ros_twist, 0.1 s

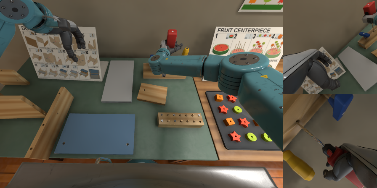R 700 -185 1012, 47 -88 0, 88 47 0, 0, tips 12 24 123, 20 41 108, 6 30 86. L 497 239 1103, 0 0 -100, -100 0 0, 59, tips 15 -10 124, 21 -84 125, 4 -83 125. Base. Camera 134 1 1367, 56 1 -83, 2 -100 0

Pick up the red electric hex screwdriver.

right_twist: {linear: {x: 0.004, y: 0.001, z: 0.179}, angular: {x: 0.00, y: 0.00, z: 0.00}}
right_gripper: {position: 0.000}
right_thumb: {thumb_x: 0.000, thumb_y: 0.000, thumb_z: 0.000}
right_index: {index_x: 0.000, index_y: 0.000, index_z: 0.000}
right_middle: {middle_x: 0.000, middle_y: 0.000, middle_z: 0.000}
left_twist: {linear: {x: 0.000, y: 0.000, z: 0.000}, angular: {x: 0.00, y: 0.00, z: 0.00}}
left_gripper: {position: 0.059}
left_thumb: {thumb_x: 0.000, thumb_y: 0.000, thumb_z: 0.000}
left_index: {index_x: 0.000, index_y: 0.000, index_z: 0.000}
left_middle: {middle_x: 0.000, middle_y: 0.000, middle_z: 0.000}
cmd_vel: {linear: {x: 0.000, y: 0.000}, angular: {z: 0.00}}
